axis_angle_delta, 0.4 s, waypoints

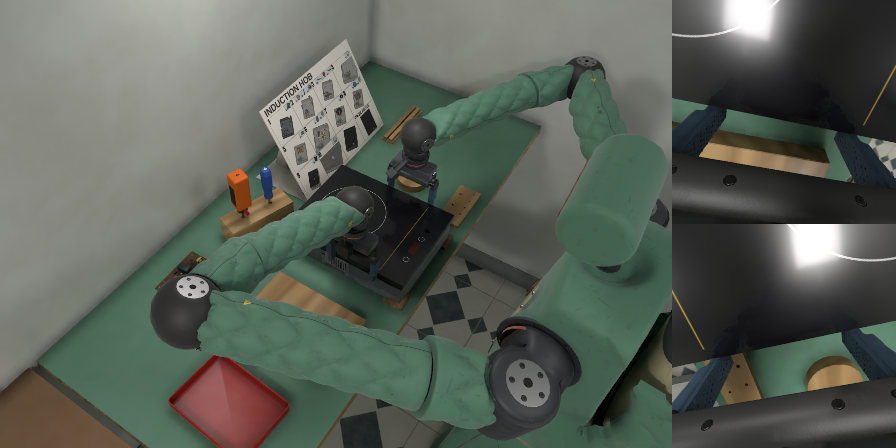R 596 -241 91, 0 -1 -100, 99 11 0, 110. L 563 50 89, -2 1 -100, -99 -11 2, 110. Base. Camera 1 787 1289, 42 -51 -75, -76 -64 0

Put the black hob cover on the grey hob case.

right position: -0.1 0.6 -0.9; rotation: 0.97 0.22 -0.07 1.1
left position: 0.1 -0.6 -0.9; rotation: -0.59 -0.80 0.06 1.2; gripper: 10.9
base: 0.0 0.0 0.0
